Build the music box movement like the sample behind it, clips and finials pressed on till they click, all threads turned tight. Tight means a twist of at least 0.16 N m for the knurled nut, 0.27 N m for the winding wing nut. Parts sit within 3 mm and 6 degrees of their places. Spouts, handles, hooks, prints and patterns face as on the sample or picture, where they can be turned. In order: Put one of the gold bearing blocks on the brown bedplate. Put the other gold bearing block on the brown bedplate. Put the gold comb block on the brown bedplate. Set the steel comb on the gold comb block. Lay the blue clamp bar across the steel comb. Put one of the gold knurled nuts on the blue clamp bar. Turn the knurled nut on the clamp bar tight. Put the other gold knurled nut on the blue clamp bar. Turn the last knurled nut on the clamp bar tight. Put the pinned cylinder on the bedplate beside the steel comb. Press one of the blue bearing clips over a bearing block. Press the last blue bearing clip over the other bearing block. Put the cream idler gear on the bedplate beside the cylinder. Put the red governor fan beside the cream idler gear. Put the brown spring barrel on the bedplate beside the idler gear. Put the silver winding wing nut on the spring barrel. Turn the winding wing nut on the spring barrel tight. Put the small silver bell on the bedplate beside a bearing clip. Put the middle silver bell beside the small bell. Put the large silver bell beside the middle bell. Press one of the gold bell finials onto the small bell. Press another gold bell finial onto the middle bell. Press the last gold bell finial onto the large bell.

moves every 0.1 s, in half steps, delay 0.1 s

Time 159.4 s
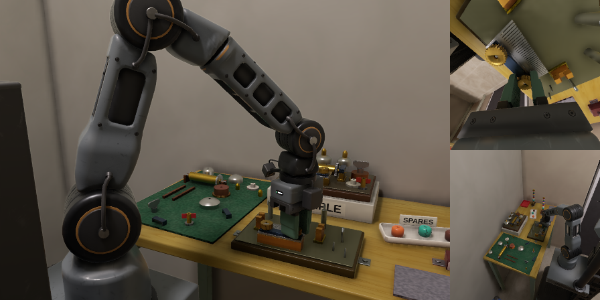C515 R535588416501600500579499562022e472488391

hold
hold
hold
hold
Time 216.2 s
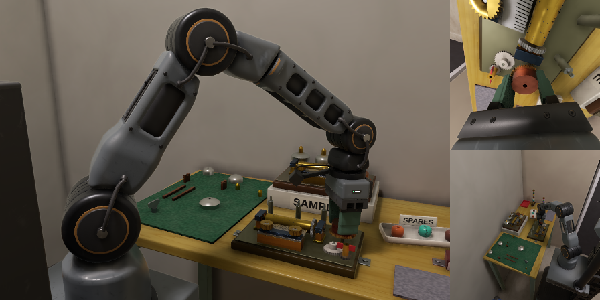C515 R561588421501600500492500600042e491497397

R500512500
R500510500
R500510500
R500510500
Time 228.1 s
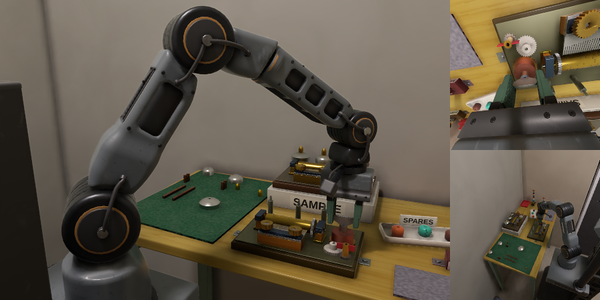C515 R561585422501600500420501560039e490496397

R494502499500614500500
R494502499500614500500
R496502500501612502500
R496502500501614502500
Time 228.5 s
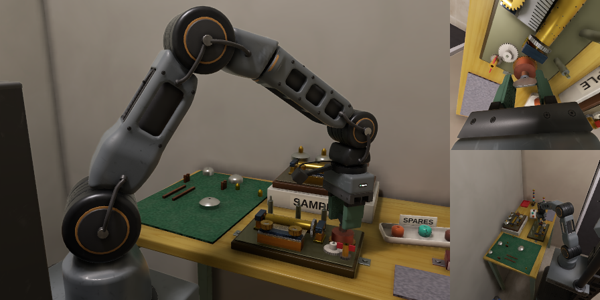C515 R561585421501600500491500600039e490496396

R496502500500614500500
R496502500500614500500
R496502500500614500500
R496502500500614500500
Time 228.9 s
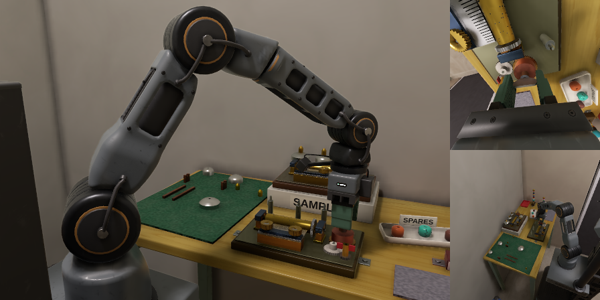C515 R561585421501600500568500574039e490496396

R497502502500614500500
R497502502500612500500
R497502502500612500500
R497502502500612500500
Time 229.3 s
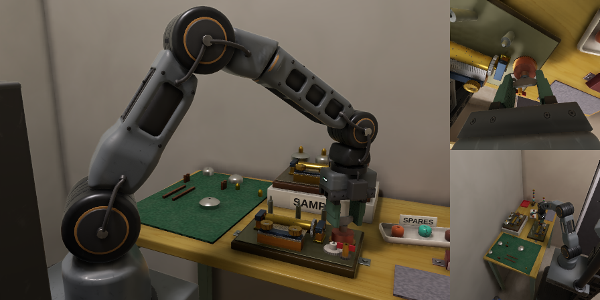C515 R561585421500600500600500499039e490496396

R497502502500614500510
R497502502500614500500
R498502501500606500500
R499500503500566500500
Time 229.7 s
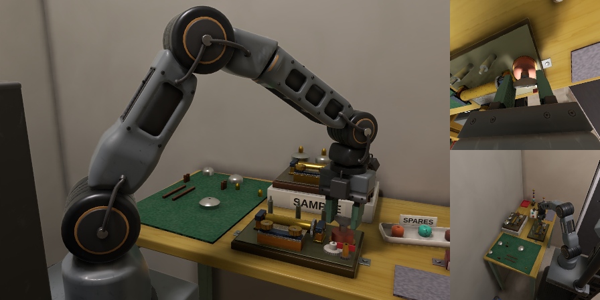C515 R561585421500600500567500426048e490496396

R500500500
R500500500
hold
hold
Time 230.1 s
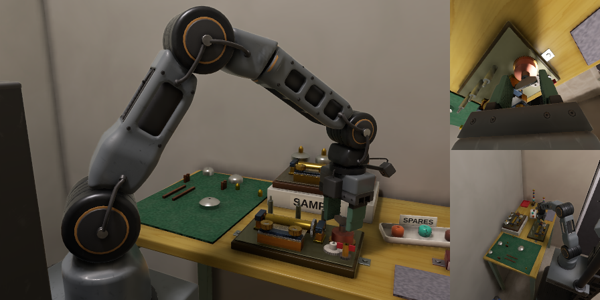C515 R561585421500600500552500414049e490496396

hold
R500500500500456500500
R500500500500414500500
R500500500500396500500
R500500500500394500500
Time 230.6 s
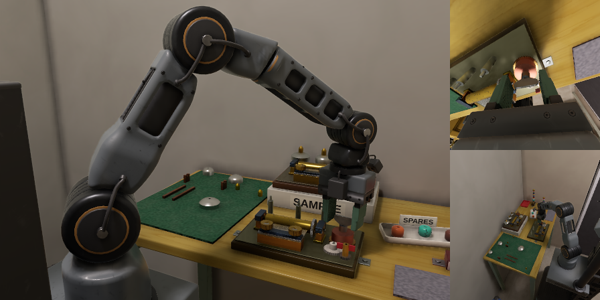C515 R561585421500600500587500450049e490496397

R500500500500396500500
R500500500500394500500
R500500500500394500500
R500500500500394500500
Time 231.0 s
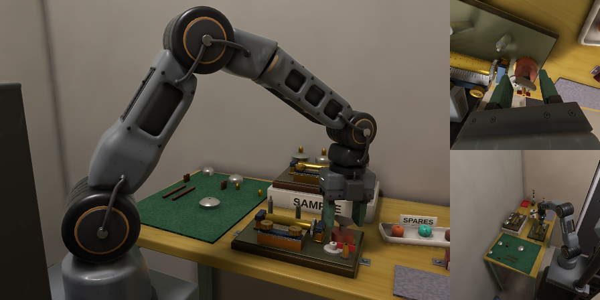C515 R561585421501600500597500526049e490496397

R500500500500394500500
R500500500500394500500
R500500500501394502500
R500500500501396502500
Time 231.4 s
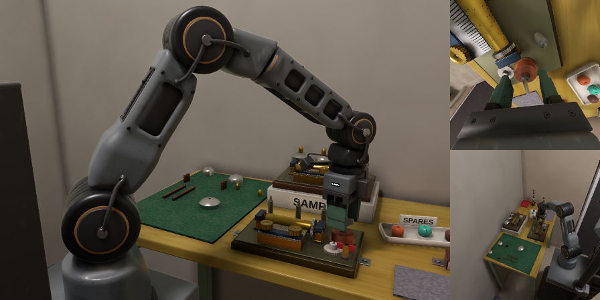C515 R561585421500600500549500587049e490496396

R500500500500396500500
R500500500500396500500
R500500500500396500500
R500500500500394500500
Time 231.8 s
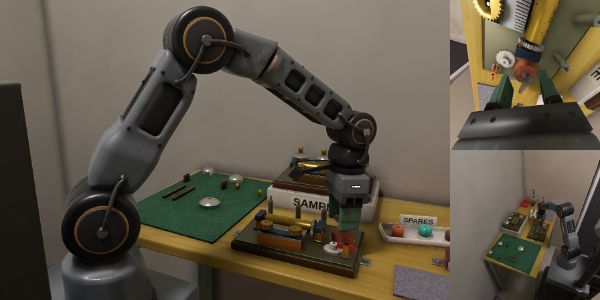C515 R561585421500600500474500597049e490496396

R500498500500394500500
R500500500500394500500
R500500500500394500500
R500500500500394500500
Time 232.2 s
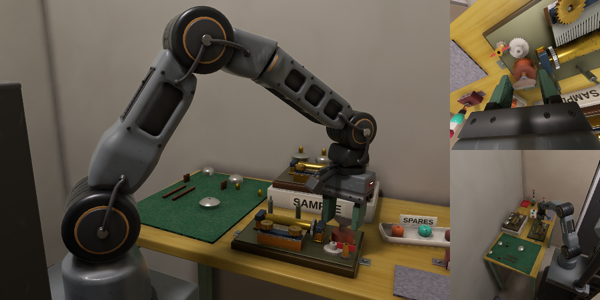C515 R561585421501600500413501549049e490496396

R500500500500394500500
R500500500500396500460
R500500500500394500460
R500500500500402500460
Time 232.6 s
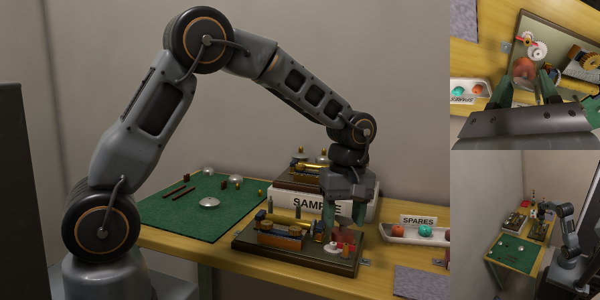C515 R561585421501600500404501473049e490496396

R500500500500438500500
hold
R500500500500498500460
hold
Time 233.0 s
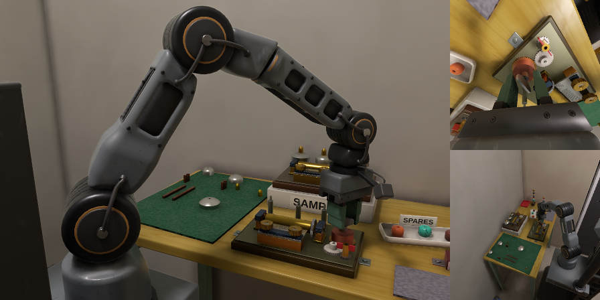C515 R561585421501600500415500448021e490496396

hold
hold
hold
hold
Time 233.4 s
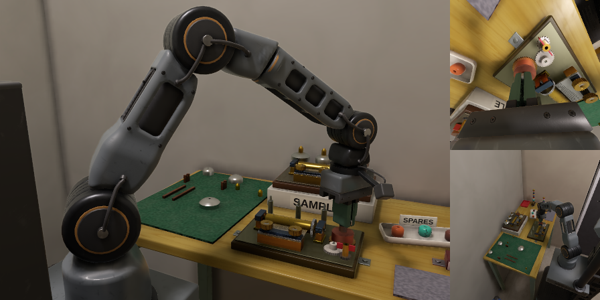C515 R561585421501600500414500448002e490496397

R497500499500544500500
R497500499500586500500
R497500499500604500500
R497500499500608500500
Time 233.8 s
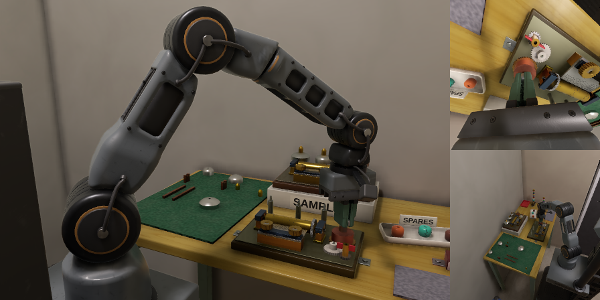C515 R561585422501600500400501495002e490496397

R497500499500608500500
R497500499500608500500
R497500499500608500500
R497500499500606500500
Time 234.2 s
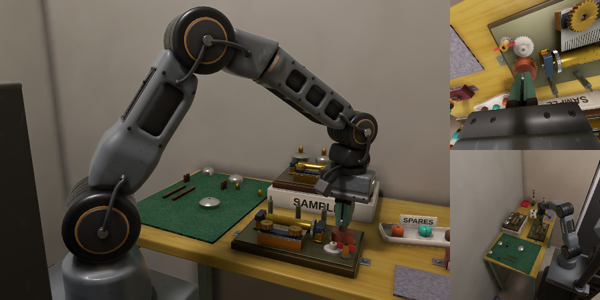C515 R561585421501600500427500568002e490496396

R497500499500606500500
R496500500500606500500
R496500500500608500500
R496500500500608500500
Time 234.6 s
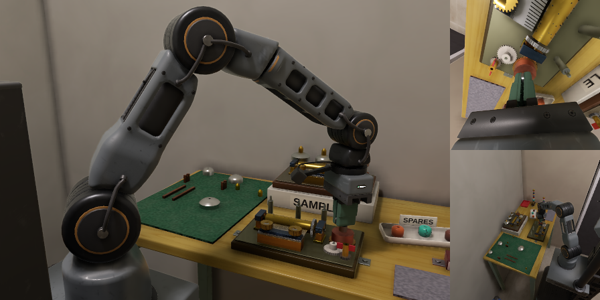C515 R561585421501600500496500600002e490496396

R496500500500608500500
R496498500500606500500
R496498500500608500500
R496498500500606500500
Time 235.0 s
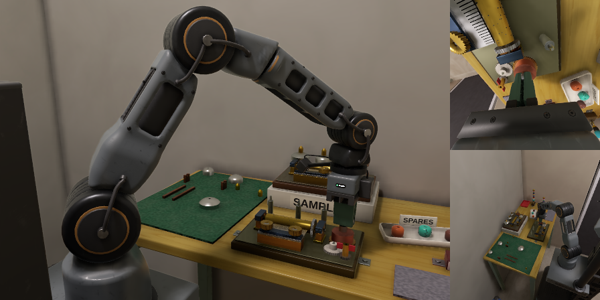C515 R561585421501600500568499573002e490496396

R496498500498606501500
R496498500499608503500
R497498502500608500500
R497498502500606500500
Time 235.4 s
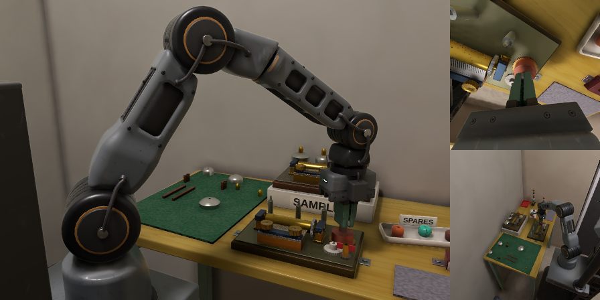C515 R561585421501600500600499503002e490496396

R497498502501606502500
R497498502501608502540
R497498502501606502540
R498498501501600502540
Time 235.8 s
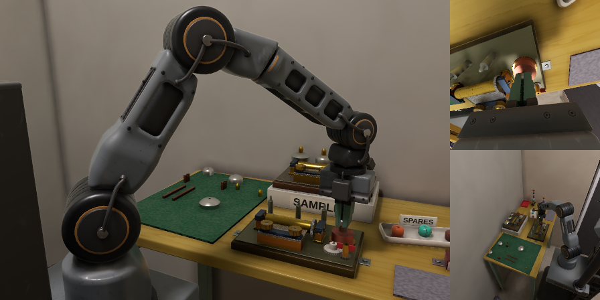C515 R561585421501600500573499432002e490496396

R498498501501564502540
R498498501500524500540
R500500500500504500536
hold
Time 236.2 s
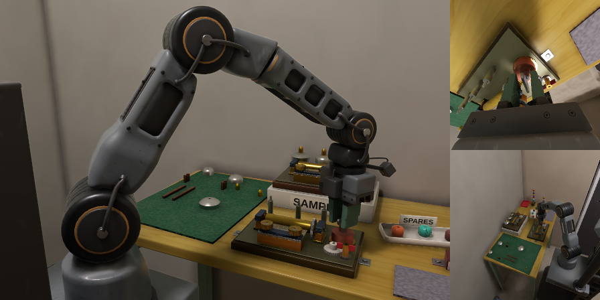C515 R561585422501600500551499414031e490496397

R500500500
hold
hold
R500500500500456500500
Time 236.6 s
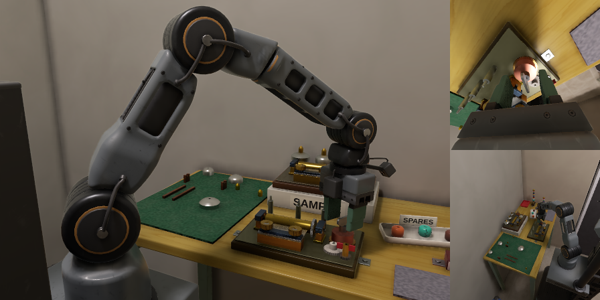C515 R561585421501600500552500414048e490496397

R500500500500412500500
R500500500500396500500
R500500500500394500500
R500500500500394500500
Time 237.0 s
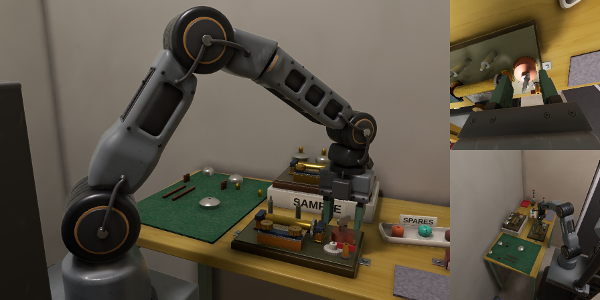C515 R561585421501600500595499469048e490496397

R500500500500394500500
R500500500500394500500
R500500500500394500500
R500500500500396500500
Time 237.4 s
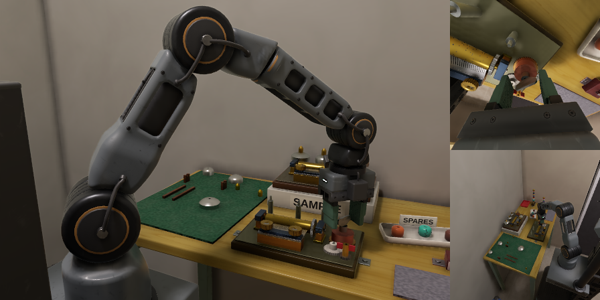C515 R561585421501600500589499545048e490496396

R500500500500394500500
R500500500500394500500
R500500500500394500500
R500498500500394500500
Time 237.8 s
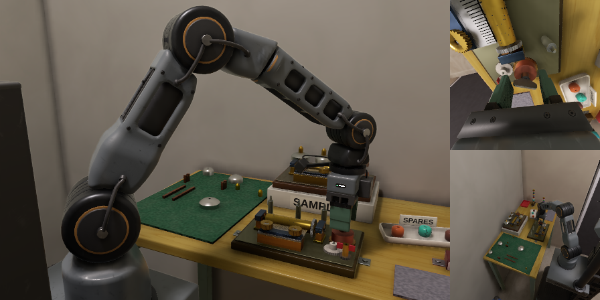C515 R561585421501600500531500595048e490496396

R500498500498394501500
R500500500498394501500
R500502500500394500500
R500500500500394500500
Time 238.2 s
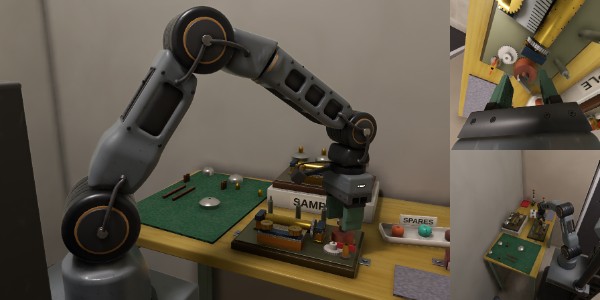C515 R561585421501600500454500589048e490496396

R500498500500394500500
R498500501500394500500
R500500500500394500500
R500500500500394500500
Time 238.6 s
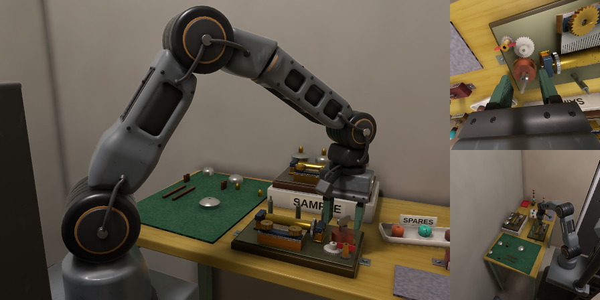C515 R561585421501600500405501530048e490496396

R500500500500394500500
R500500500500394500500
R500500500500394500500
R500500500500394500500
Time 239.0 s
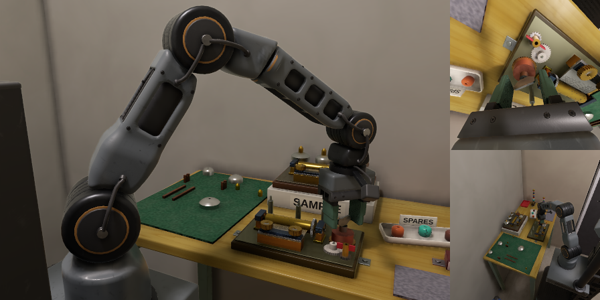C515 R561585421501600500411501453048e490496396

R500500500500394500500
R500500500500394500500
R500500500500394500460
R500500500500394500460
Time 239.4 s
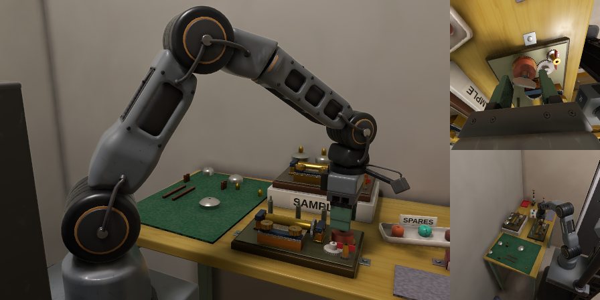C515 R561585421500600500471500404048e490496396

R500500500500402500460
R500500500500438500500
R500500500500476500500
R500500500500496500462
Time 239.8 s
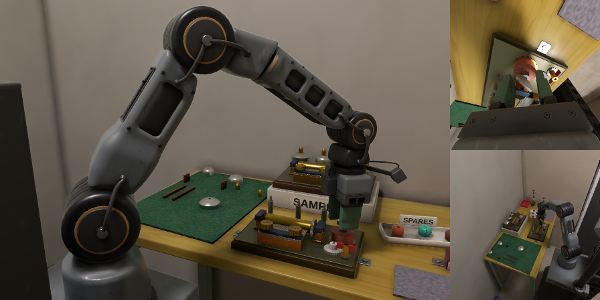C515 R561585421500600500518500402029e490496396

hold
hold
hold
hold
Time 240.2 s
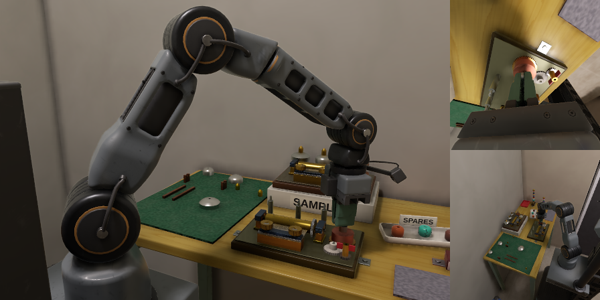C515 R561585421500600500518500402003e490496396

hold
R501498502500544500500
R501498502500588500500
R500498500500606500500
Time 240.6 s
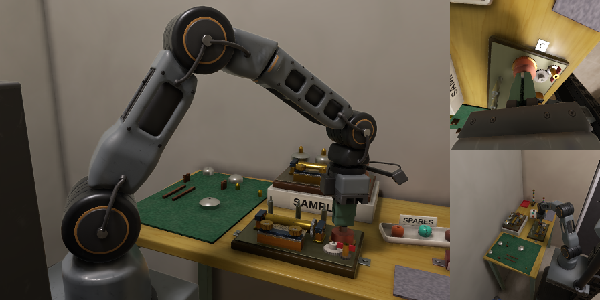C515 R561585421500600500486500401002e490496397

R500498500500604500500
R500498500500606500500
R500498500500606500500
R499498498500606500500
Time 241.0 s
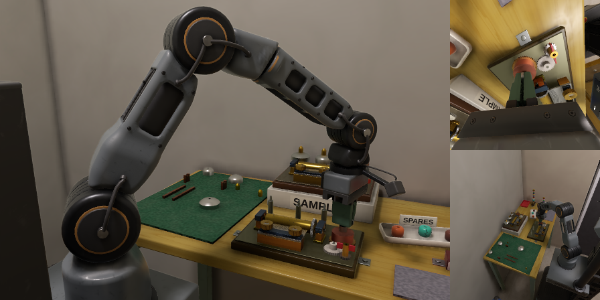C515 R561585422500600500420500440002e490496397

R499498498500606500500
R499498498500606500500
R498498497499606498500
R496498498499606498500
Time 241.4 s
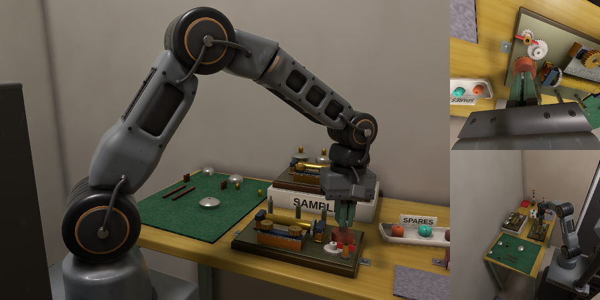C515 R561585422500600500401500514002e490496397

R496498498500606500500
R496498498500606500500
R496498498498606501500
R494498499498606501500
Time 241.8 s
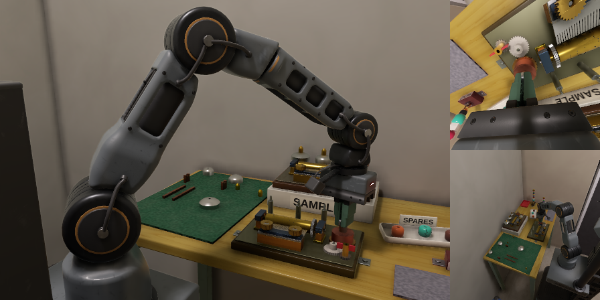C515 R562585422501600500440500580002e490496397

R494498499500606500500
R494498499500606500500
R494498499498606501500
R493498500498606501500
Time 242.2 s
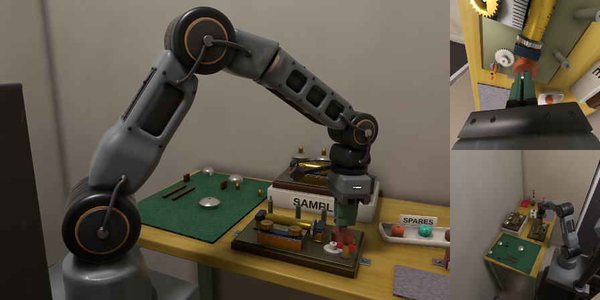C515 R562585421501600500515500599002e490496396

R494498501500606500500
R494498501500606500500
R494498501501606502500
R494498501501604502500
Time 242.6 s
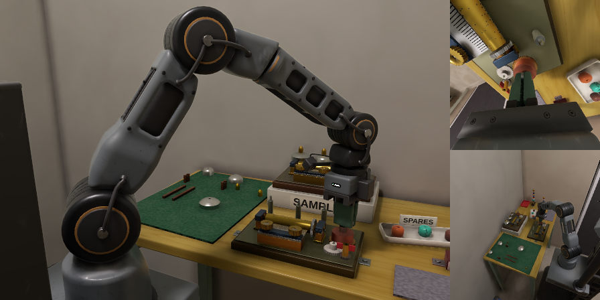C515 R561585421501600500581499559002e490496396

R495498503501606502500
R495498503501606502500
R495498503501606502500
R498498504501606502500
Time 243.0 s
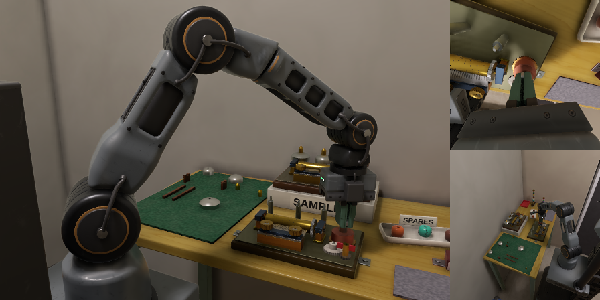C515 R561586421501600500599499484002e490496396

R498498504501606502540
R498498504500606500540
R498498504500600500540
R499498503501562502540
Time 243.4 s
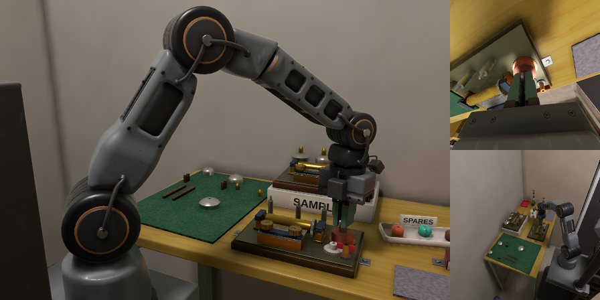C515 R561585422501600499559499420015e490496397

R500500500501522502533
hold
hold
hold
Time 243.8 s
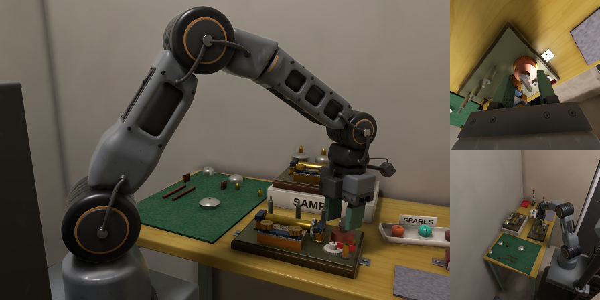C515 R561585422500600500551500414048e490496397

hold
R500498500500456500500
R500498500500412500500
R500500500502394499500
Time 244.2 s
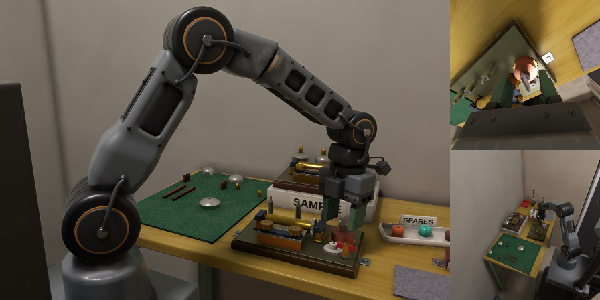C515 R561585421500600500576500434048e490496397

R500500500502394499500
R500500500500394500500
R500500500500394500500
R500500500500394500500
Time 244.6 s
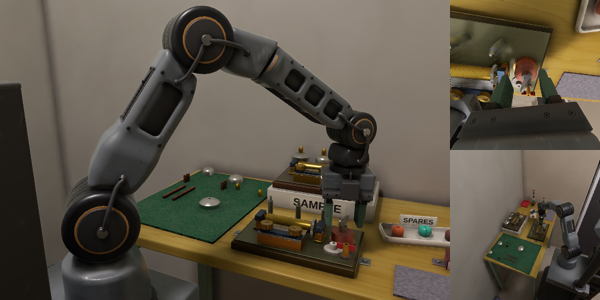C515 R561585422501600500600499507048e490496396

R500500500500394500500
R500500500500394500500
R500500500500396500500
R500500500500396500500
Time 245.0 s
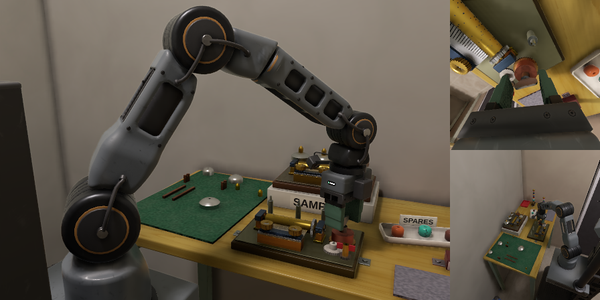C515 R561585421501600500565499576048e490496396

R500500500500394500500
R500500500500392500500
R500500500500394500500
R500500500500394500500
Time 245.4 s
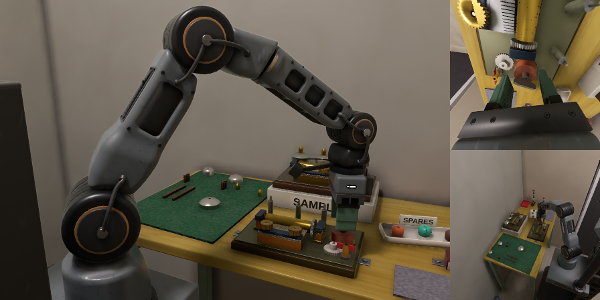C515 R561585421501600500491500600048e490496396

R500500500500396500500
R500500500500396500500
R500500500500394500500
R500500500500394500500
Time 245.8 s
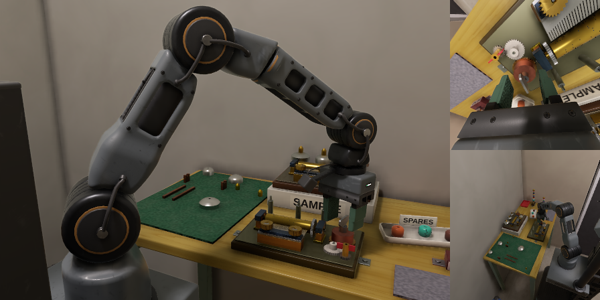C515 R561585421500600500424500565048e490496396

R500500500500394500500
R500500500500392500500
R500500500500394500500
R500500500500394500500
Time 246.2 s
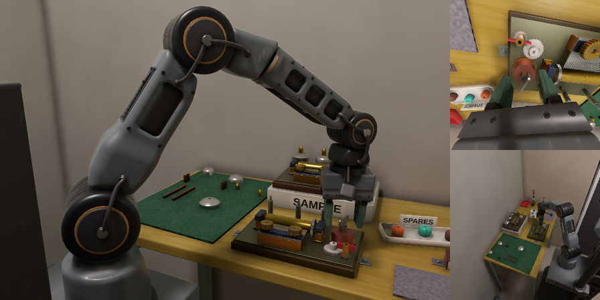C515 R561585421500600500400500491048e490496396

R500498500500394500500
R500498500500394500500
R500500500500392500500
R500500500500394500500
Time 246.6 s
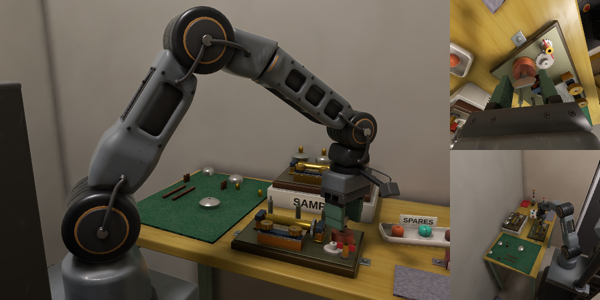C515 R561585421500600500437500423048e490496397

R500500500502396499460
R500500500502394499460
R500500500500402500460
R500500500500438500500
